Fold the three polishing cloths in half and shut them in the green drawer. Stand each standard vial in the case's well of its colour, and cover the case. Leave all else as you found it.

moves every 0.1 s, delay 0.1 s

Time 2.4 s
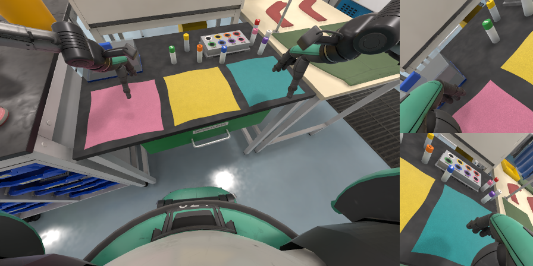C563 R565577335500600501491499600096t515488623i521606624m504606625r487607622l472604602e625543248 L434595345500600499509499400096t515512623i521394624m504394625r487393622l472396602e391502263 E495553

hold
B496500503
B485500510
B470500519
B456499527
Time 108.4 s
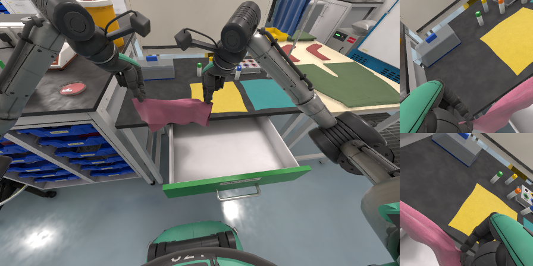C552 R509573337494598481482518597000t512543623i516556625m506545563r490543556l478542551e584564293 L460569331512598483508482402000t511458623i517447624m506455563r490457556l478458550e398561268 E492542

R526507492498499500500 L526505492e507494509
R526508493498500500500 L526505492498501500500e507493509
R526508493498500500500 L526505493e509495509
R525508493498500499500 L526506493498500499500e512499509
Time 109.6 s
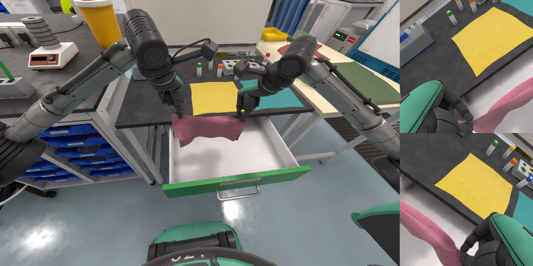C552 R537585328495596474482525595000t512543623i516556625m506545563r490543556l478542551e609564272 L488578321512596476508475403000t511459623i517447624m506455563r490457556l478458550e411557278 E492542

R513511490498500500500 L514509490499500500500e503495503
R511513490498500500500 L512510489498500499500
R510514489498500500500 L511511489497500499500
R510516487498500499500e510498484 L510514487
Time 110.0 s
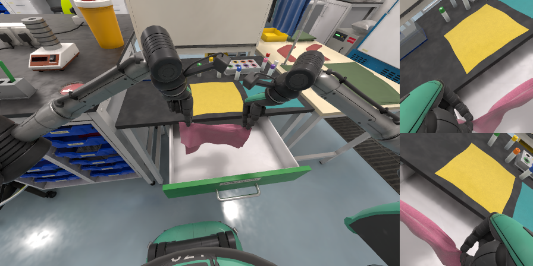C552 R542591323495596471482528594000t512543623i516556625m506545563r490543556l478542551e614561265 L493582317513596473508472404000t511458623i517447624m506455563r490457556l478458550e412557279 E492542

R509517486498500499500 L509516486498500500500
R508518486498500500500 L508517486498500500500
R507519486498500500500 L508518486497500500500
R506520485498500500500 L507519485
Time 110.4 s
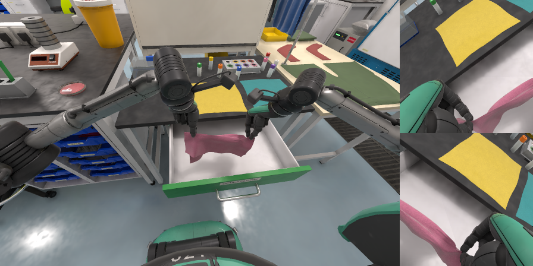C552 R545599317496595468482531594000t512543623i516556625m506545563r490543556l478542551e619558258 L497590311513595470508469405000t511458623i517447624m506455563r490457556l478458550e414561278 E492542

R505519486498500500500 L506519485498500499500
R504515488498500500500 L503516488
R503512491 L502512491499500500500
R501506495 L501506495499500500500
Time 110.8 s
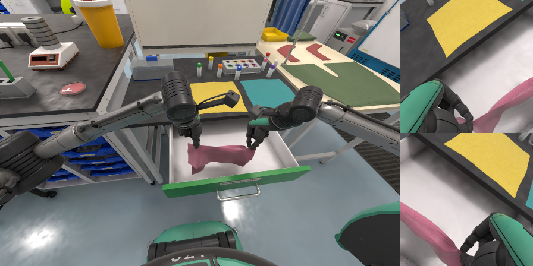C552 R547604313496594466482532593000t512543623i516556625m506545563r490543556l478542551e622554254 L498595307513594469508468406000t511458623i517447624m506455563r490457556l478458550e414565276 E492542

R500502498
hold
hold
hold
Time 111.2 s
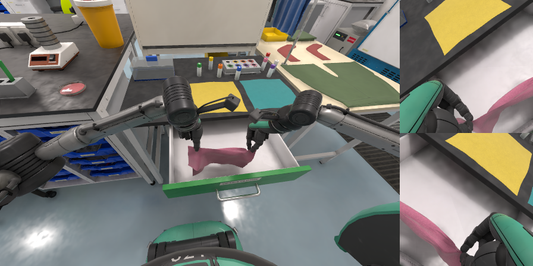C552 R547605313496594466482532593000t512543623i516556625m506545563r490543556l478542551e622554254 L498596306514594468507467406000t511458623i517447624m506455563r490457556l478458550e414565276 E492542

hold
hold
hold
hold
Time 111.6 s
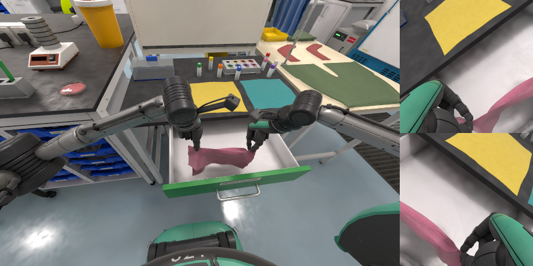C552 R547605313496594466482532593000t512543623i516556625m506545563r490543556l478542551e622554254 L498596306514594468507467406000t511458623i517447624m506455563r490457556l478458550e414565276 E492542

hold
hold
hold
hold
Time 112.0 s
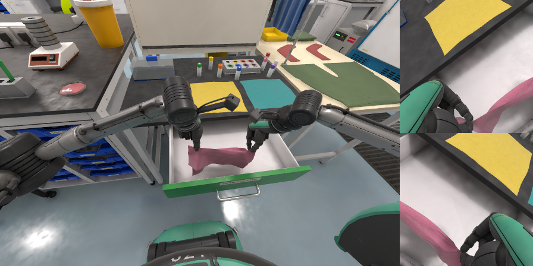C552 R547605313496594466482532593000t512543623i516556625m506545563r490543556l478542551e622554254 L498596306514594468507467406000t511458623i517447624m506455563r490457556l478458550e414565276 E492542

hold
R500502501 L500502501
R500504502 L500504502
R499506504 L499507503
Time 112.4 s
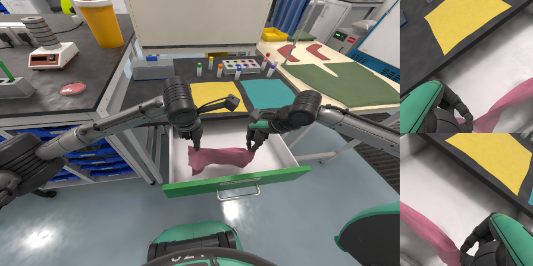C552 R547606313496594466482532593000t512543623i516556625m506545563r490543556l478542551e621554254 L499597306514594468507467406000t511458623i517447624m506455563r490457556l478458550e414566276 E492542

R499508505 L499508505
R499508506 L499508506501501501500
R498507506 L499507506
R498505507 L499506508501500500500
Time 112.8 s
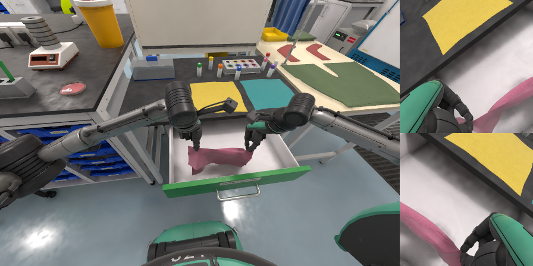C552 R546609315496594466482533593000t512543623i516556625m506545563r490543556l478542551e620558255 L498600309512594469507468406000t511458623i517447624m506455563r490457556l478458550e414567275 E492542

R499504508 L498505509
R499504509501500500500 L499504509
R499504510 L499504510501500500500
R499504510501501500500 L499504510
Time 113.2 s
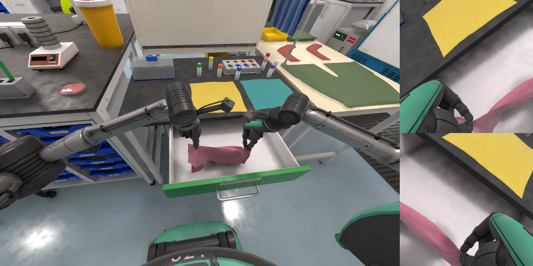C552 R546611319496594467482532593000t512543623i516556625m506545563r490543556l478542551e618562257 L498602313513594469507468405000t511458623i517447624m506455563r490457556l478458550e414567275 E492542

R499504509 L498504510501500500500e499496501
R499505509501500500500 L498505509501500500500
R499505509502500500500 L498505509502500500500
R499505509502500500500 L499506509
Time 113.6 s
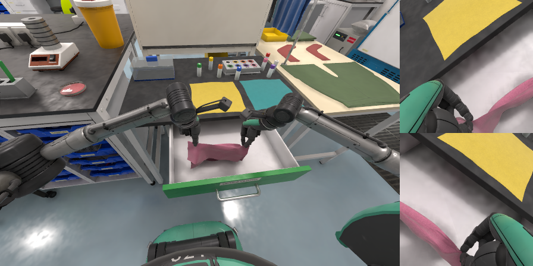C552 R545613324495595468483530594000t512543623i516556625m506545563r490543556l478542551e616565259 L497605317513595471507470405000t511458623i517447624m506455563r490457556l478458550e414566276 E492542

R499505508502500500500 L499505509502500500500
R499505508 L499506508
R499505507502500500500 L499506507
R499504506 L499505506501500501500
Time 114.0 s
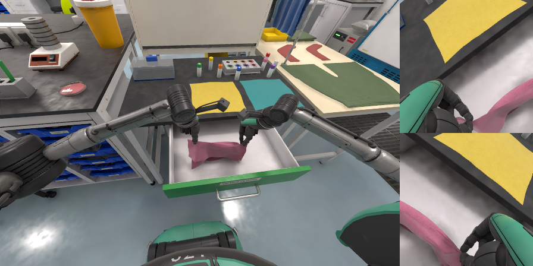C552 R545616327496595471482528594000t512543623i516556625m506545563r490543556l478542551e614567260 L496607321513595472507471404000t511458623i517447624m506455563r490457556l478458550e414567275 E492542

R500503505 L499503505
R500501503 L500501502501500500500
L500500500
hold
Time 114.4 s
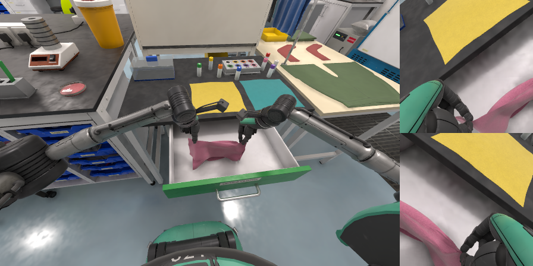C552 R545616328495596471482528594000t512543623i516556625m506545563r490543556l478542551e613568260 L496608322512596474507473404000t511458623i517447624m506455563r490457556l478458550e414567276 E492542

hold
hold
hold
R500501500 L500500498
L501501495
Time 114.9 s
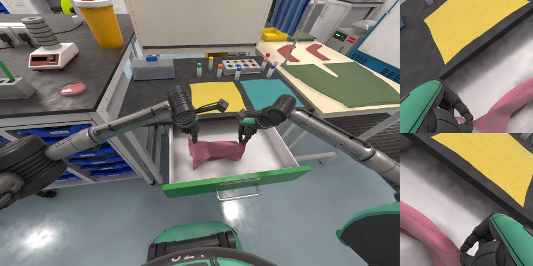C552 R545616328495596471483528594000t512543623i516556625m506545563r490543556l478542551e613568260 L496608321512596474507473404000t511458623i517447624m506455563r490457556l478458550e414567275 E492542

R500502500 L502502492
R500502500 L502503490499500500500
R500502500 L502504490
R500502500 L502505490499499500500
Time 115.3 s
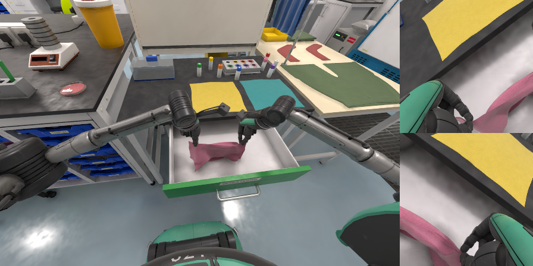C552 R545617328495596471482528594000t512543623i516556625m506545563r490543556l478542551e613569260 L497609318512595473507472404000t511458623i517447624m506455563r490457556l478458550e414568275 E492542

R500502500 L501506491
R500503500 L502506491499500500500
R501502501 L502507492
R501502501 L502507492
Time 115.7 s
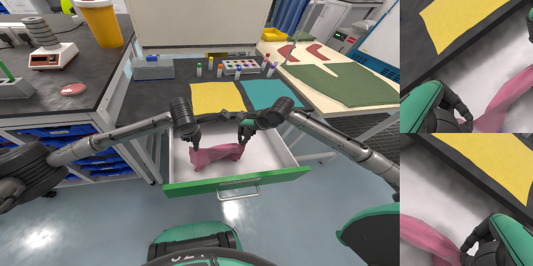C552 R545618329496596471483528594000t512543623i516556625m506545563r490543556l478542551e613569260 L498612314512595472508471405000t511458623i517447624m506455563r490457556l478458550e414570274 E492542

R500502501501500501500 L502508493
R500502500 L502508494
R500501500 L501507495
R500501500 L501505497
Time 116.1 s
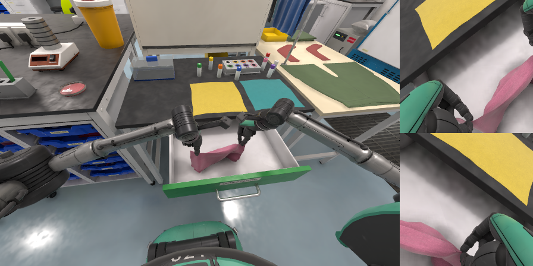C552 R545619329495596472482527595000t512543623i516556625m506545563r490543556l478542551e613569259 L499615312512595472508471405000t511458623i517447624m506455563r490457556l478458550e414572273 E492542

L501503498
hold
hold
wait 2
R500500502 L499500503
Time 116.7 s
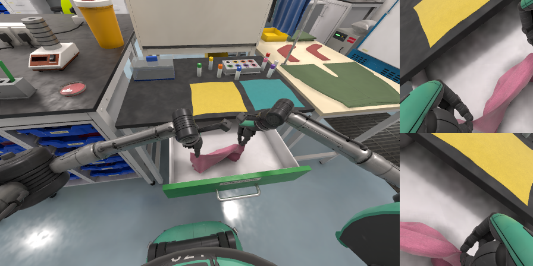C552 R545619329495596472482527595000t512543623i516556625m506545563r490543556l478542551e613569259 L499616311512595472508471405000t511458623i517447624m506455563r490457556l478458550e414572272 E492542

R500500504 L498500506501500500500
R499500506501499500500 L498500509
R499500507 L497501511501500500500
R499500508502500500500 L497501512501500500500
